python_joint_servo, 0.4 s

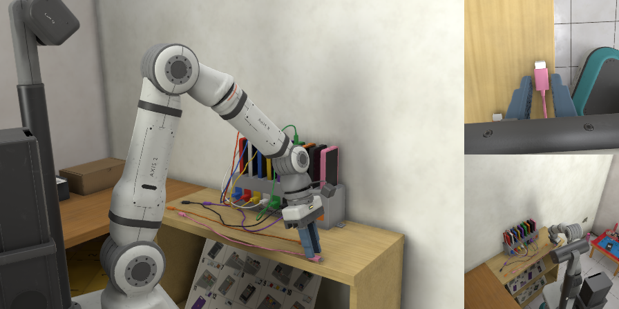R joints 0 10 124 -22 40 82, 484 -56 23, 11 -24 -96, -92 -40 -1, 22. Torso joints 316. Camera -184 -921 532, 45 86 -24, 88 -47 -4
arm.servo_j([0.005, 0.181, 2.172, -0.381, 0.707, 1.435])
arm.gripper.move(0.022)
torso.move(0.316)

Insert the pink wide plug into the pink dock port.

arm.servo_j([0.006, 0.196, 2.181, -0.391, 0.684, 1.449])
